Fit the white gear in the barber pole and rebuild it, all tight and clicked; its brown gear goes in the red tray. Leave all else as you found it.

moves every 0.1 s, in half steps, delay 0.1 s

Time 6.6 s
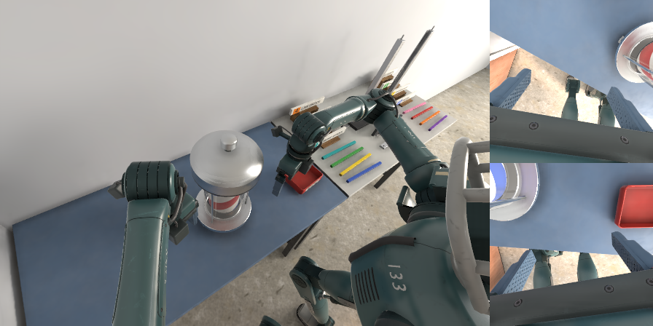C550 R551648352500600500559500581110e613601395 L480628294501600500560500580110e495585221

hold
R500496500 L500496500
R500484500e500484500 L500484500e500484500
R500470500e500468500 L500470500e500468500
R500458500e500460500 L500458500e500460500
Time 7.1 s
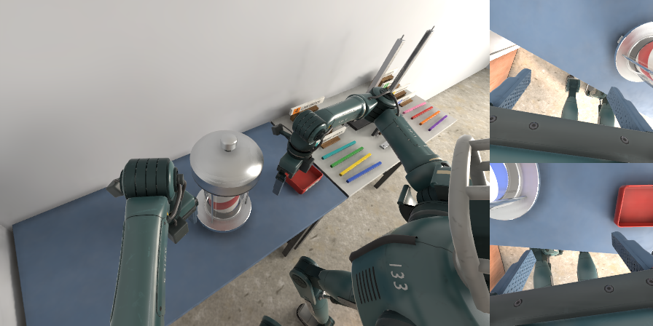C550 R551645352500600500559500581110e613598395 L480624294501600500560500580110e495581221

R500450500e500456500 L500450500e500458502
R500450500e500456500 L500450500e500456502
R500458500e500458500 L500458500e500456500
R500460500e500458500 L500460500e500458500
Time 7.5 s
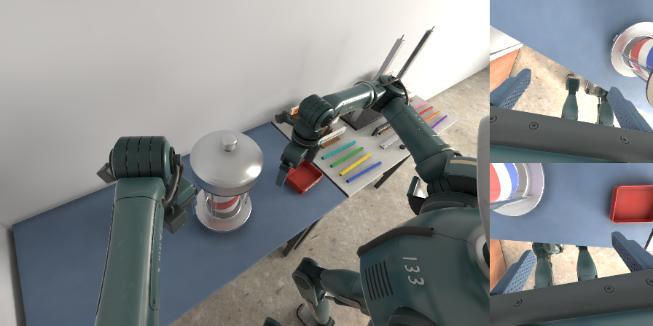C550 R551635352500600500559500581110e613590395 L480615294501600500560500580110e495574222

R500460500e500458500 L500460500e500460500
R500460500e500460500 L500458500e500460500
R500460500e500460500 L500460500e500460500
R500460500e500460500 L500462500e500460500
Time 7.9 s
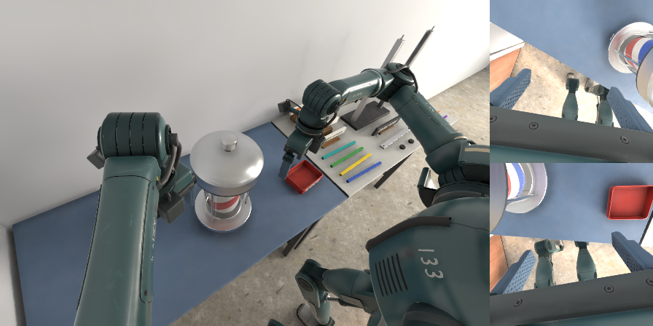C550 R551625352500600500559500581110e613579395 L480605294501600500560500580110e495562222

R500462500e500460500 L500462500e500460500
R500468500e500464500 L500466500e500462498
R500478500e500470502 L500478500e498470499
hold
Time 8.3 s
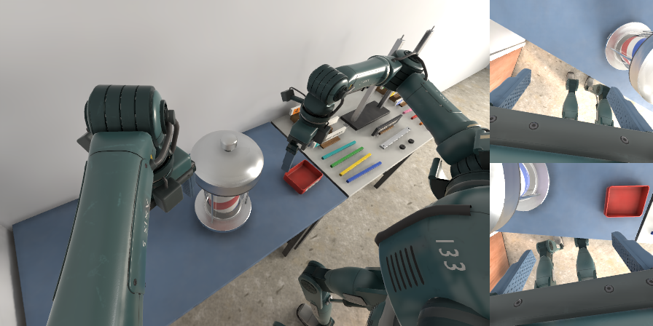C550 R551618352500600500559500581110e613571395 L480598294501600500560500580110e494554222

hold
L500500500
hold
hold
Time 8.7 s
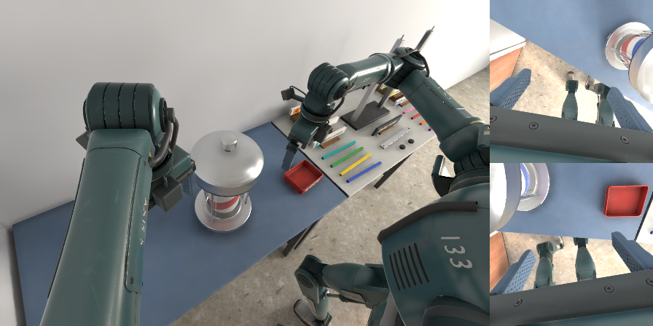C550 R551618352500600500559500581110e613571395 L480598294501600500560500580110e494554221

R514478505500506500500 L517494512500500500460
R529456512500512500500 L535492527500500500460
R543438519500518502500 L555488541500500502460
R550428521500522500500 L565484548500500500460
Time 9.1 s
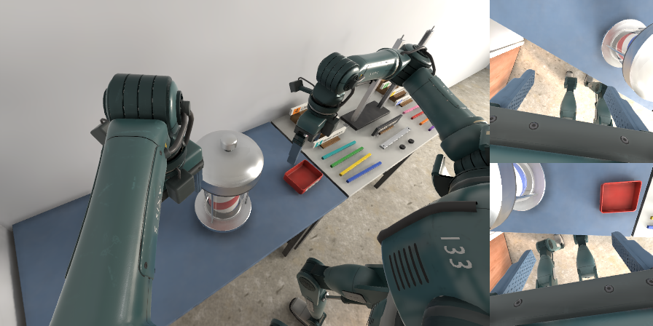C550 R557609355500600500566500575110e618567396 L487596299500600500560500580091e495552225

R552424521500522500500 L570484553500500500465e509476547
R550428521500522500500e553462500 L570486553e511474549
R541442517500518500500e546458495 L569486549e513478548
R529458510500512500500e532472495 L564486546502500500500
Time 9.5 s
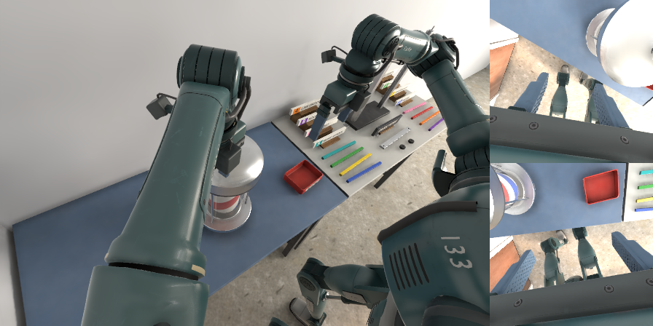C550 R567594359499600500577501564110e630560396 L502593311500600499560501580056e497547236

R514478505 L548488538
L533492525
L517498512
hold
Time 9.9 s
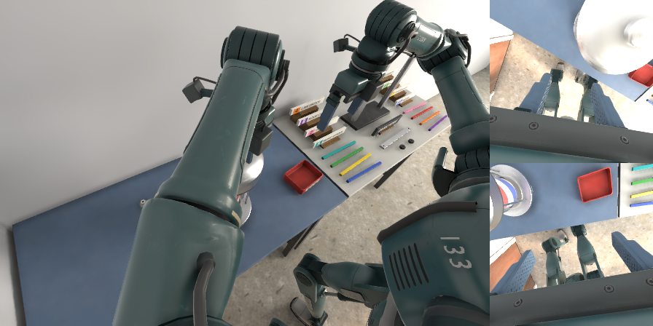C550 R569591360499600500578501562110e632558396 L510591316500600500560500580056e499545243

hold
hold
B502502496
B506507483
L498500500 B513514466
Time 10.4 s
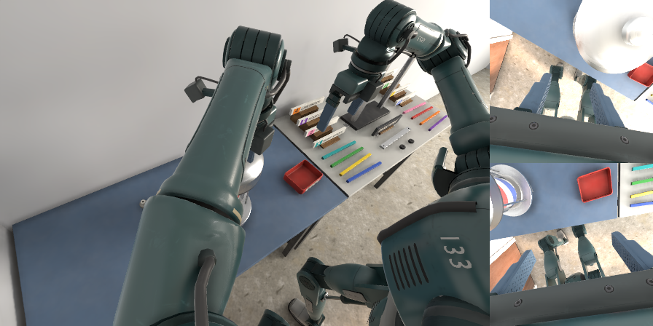C550 R569591360499600500579501561110e633558395 L510591317500600500560500580056e497545245

B519519450
B524523440
B525525436
B524524439
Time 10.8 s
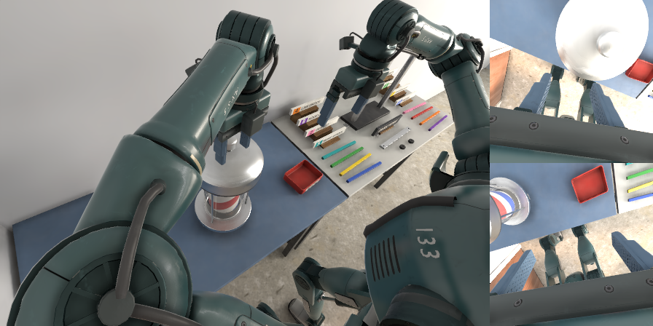C550 R572591364499600500586501550110e638558390 L507591329500600500571500571056e485545258

B521521446
R502500500 B516516459
B509509476
hold
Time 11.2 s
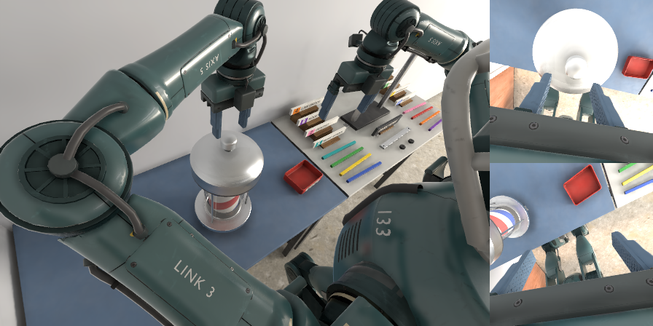C550 R575592368499600500594500535110e646558382 L505591345500600500582500557056e471545279

hold
hold
hold
hold
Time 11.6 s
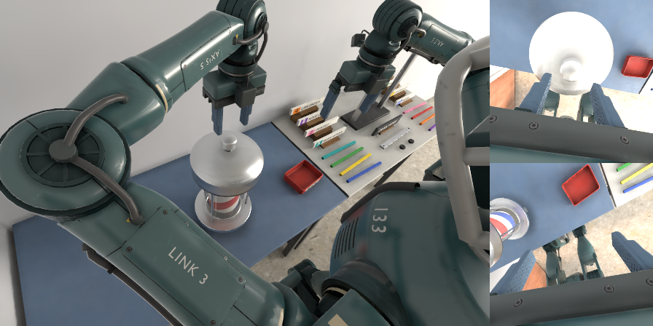C550 R575591368499600500594501534110e646558382 L506591345500600500582500557056e472545279

L500524500
L500548500
L499560502
L499560502
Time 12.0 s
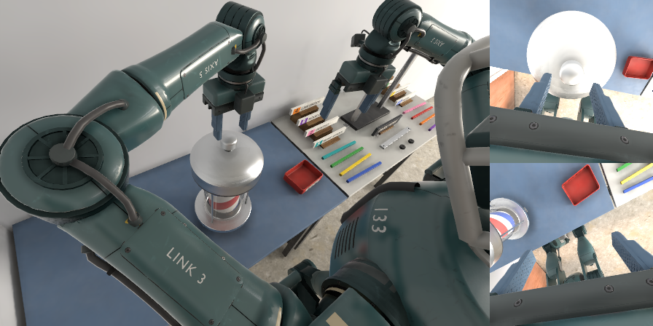C550 R575591368499600500594500534110e646558382 L506598345500600500582500557056e470549279

L500546500
L500528500
L500512500
hold
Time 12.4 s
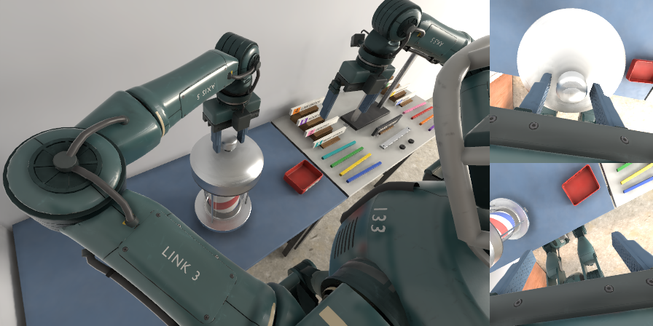C550 R575591368499600500594500534110e646558382 L506607345500600500582500557056e468552280

L500500500
L500500500500500500473
hold
hold
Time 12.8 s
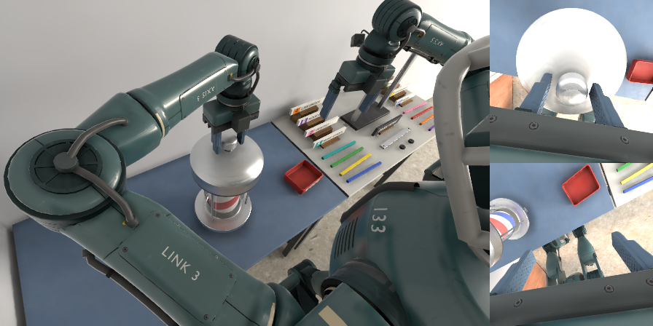C550 R575591368499600500594500534110e646558382 L506607345500600500582500557051e468552280

hold
hold
hold
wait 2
R488504495500526500460 L500490500
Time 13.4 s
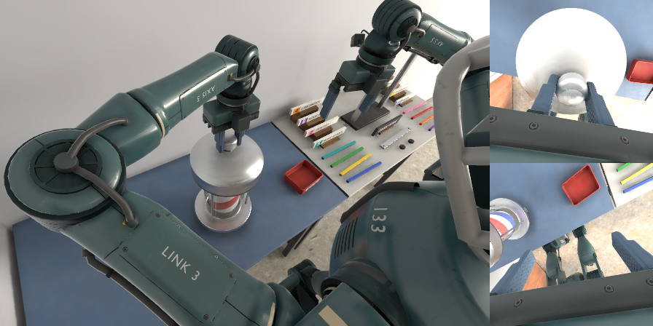C550 R575591368499600500594500534110e646558382 L506607345500600500582500557038e468552280

R473510490500554500460 L500478498
R461514484500576500460 L500468498
R456516480500592500460e461476501 L500462498
R452518480500598500460e458472497 L500456500
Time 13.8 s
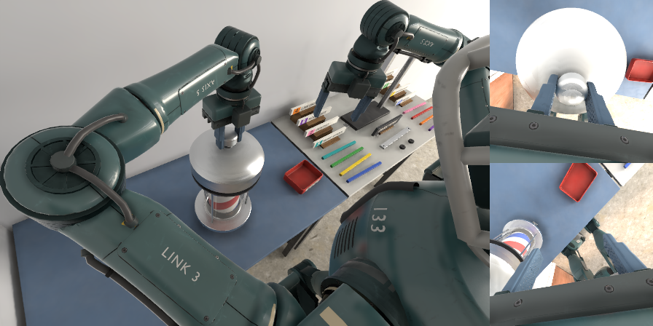C550 R568594364500600500598500481079e639555383 L506602345500600500582500557038e469550279

R453518482500598500461 L493444497500498500500e511472493
R454516480500600502500 L470446486500490500500e500476475
R454516480500600502500 L445458474500484500500e486488460
R452518480499598502500 L418482464500484500500e473504447
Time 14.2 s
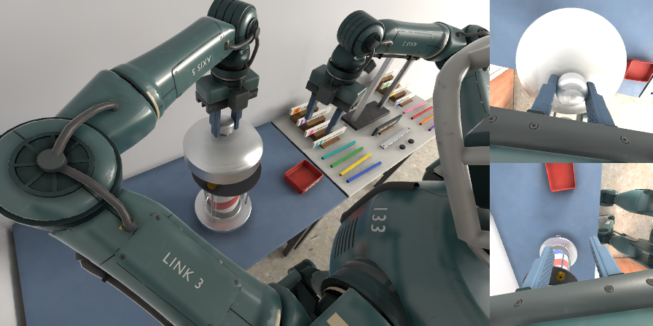C550 R557598360501600500558500419043e629549382 L499591342500600500578500562038e469546274

R450518481499598502500 L404504459500484500500e467518438
R452518480500600502500 L401520455500484500500e469522437
R455518482500600500500 L404526457500486500500
R455518482500598500500 L406530456500486500500
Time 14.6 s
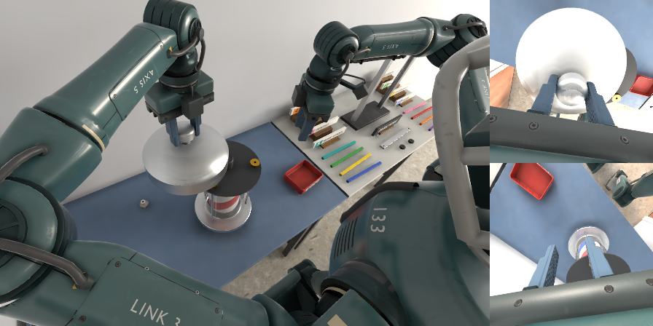C550 R548602357500600500496500400040e621546380 L480593334501600500571499570038e463549264

R457520481500598502500 L404532459499486502500
R457520481500600502500 L404534459499488502500
R457520483500600502500 L406532458500488500500
R459520483500598502500e457478475 L406534458500486500500
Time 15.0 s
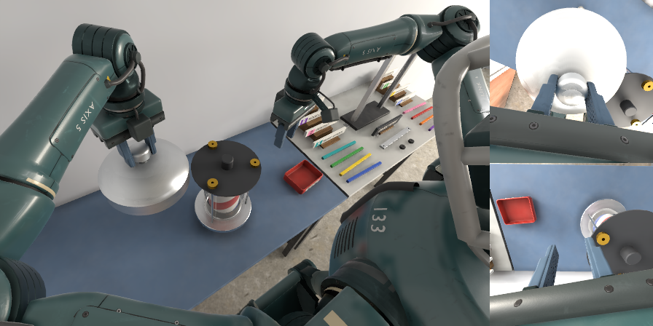C550 R537607352500600500422500437040e608541375 L456602324500600500563500578038e458558250

R459522483499598502500e456478471 L406534458500486500500
R461524484498598500500 L408540458500486500500
R463524484500598500500 L410544459500486502500e496518474
R468526485500598500500 L418554464500486502500
